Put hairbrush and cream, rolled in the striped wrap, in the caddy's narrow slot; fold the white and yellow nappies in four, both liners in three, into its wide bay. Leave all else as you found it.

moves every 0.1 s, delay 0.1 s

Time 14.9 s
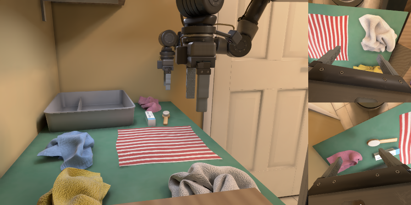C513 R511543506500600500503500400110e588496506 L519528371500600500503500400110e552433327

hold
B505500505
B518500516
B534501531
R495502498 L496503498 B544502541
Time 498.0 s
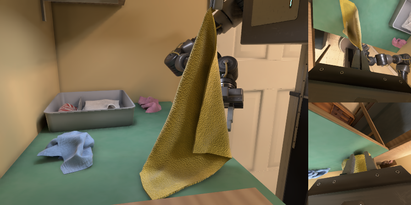C513 R547557404477574437589489455029e524513508 L532476389496598520469480593002e556402316

R508503493500507499500
hold
hold
hold
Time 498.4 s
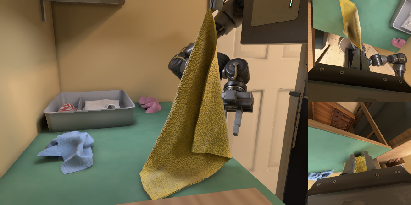C513 R550559402472574439584488447029e528518502 L532476389496598520469480593002e556402316

hold
R500499500500500500537
hold
hold
hold
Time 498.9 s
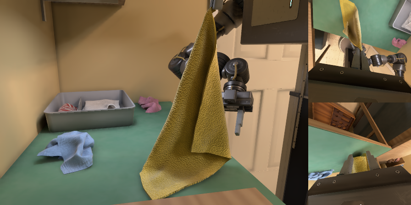C513 R550558402472574439584488447047e528518502 L532476389496598520469479593002e556402316

hold
hold
hold
hold
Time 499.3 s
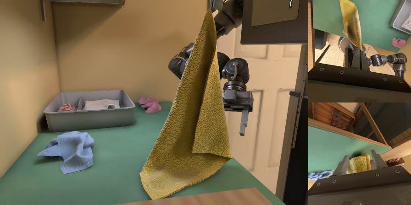C513 R550558402472574439584488447066e528518502 L532476389496598520469479593002e556402316

hold
R500499497500502500496
R500498493500505500487
R501498489500508499500
R501497486500511499484
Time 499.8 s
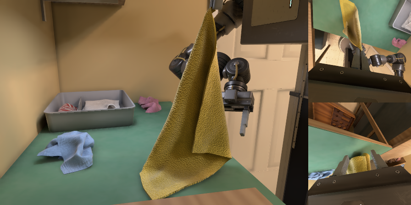C513 R550558401471574440583488445061e529519500 L532476389496598520469480593002e556402316

R502496485500512499500
R501496485500512499495
R500496487500510499500
R500497490500508499500
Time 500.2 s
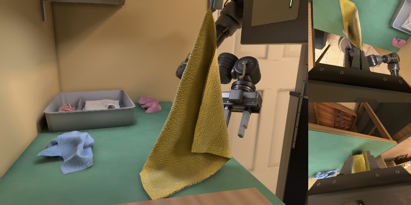C513 R550557395463575445573487433040e536525493 L532476389496598520469480593002e556402316

R500498495
hold
hold
hold
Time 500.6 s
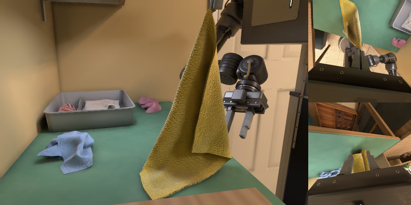C513 R550556393460575448568486428040e539526489 L532476389496598520469479593002e556402316

R498502498
R496504496500500500496
R493507493
R492509492500500500494
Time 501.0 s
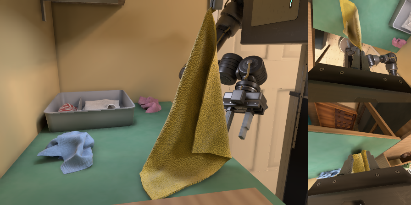C513 R549557392460575448568486428039e538525489 L532476389496598520469480593002e556402316

R490510491
R490509491500500500497
R490509491
R490510492
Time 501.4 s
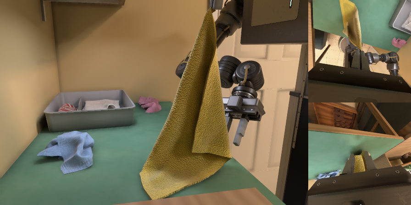C513 R546561389460575448568486428030e534522486 L532476389496598520469480593002e556402316

R492508493
R494506495
R497503497
R499501499500500500497
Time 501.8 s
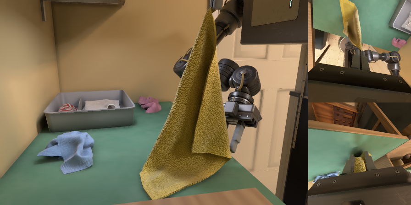C513 R543564386460575448568486428030e532519484 L532476389496598520469480593002e556402316

hold
hold
hold
hold
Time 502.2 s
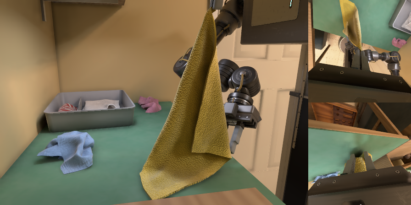C513 R542564385460575448568486428027e532519484 L532476389496598520469479593002e556402316

hold
R500500501500500500487
hold
hold
hold
